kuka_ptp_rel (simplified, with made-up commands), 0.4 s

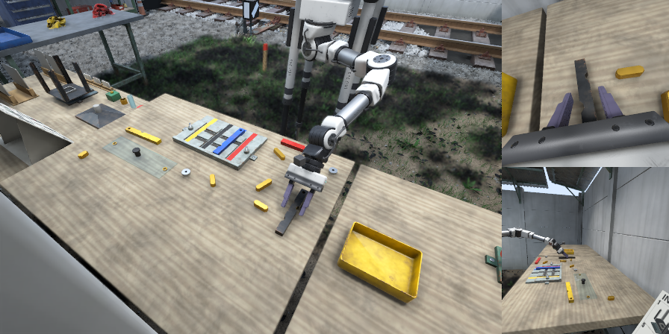R joints -62 96 107 81 103 32 -30, 942 236 25, 72 0 -70, -1 -100 -1, 48. Torso joints 624. Base. Camera 1379 357 615, -61 -38 -70, -52 85 0

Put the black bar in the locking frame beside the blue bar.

PTP_REL {A1 0.27, A2 -0.22, A3 0.09, A4 -0.38, A5 0.05, A6 -0.08, A7 0.10}
GRIP(7.7)
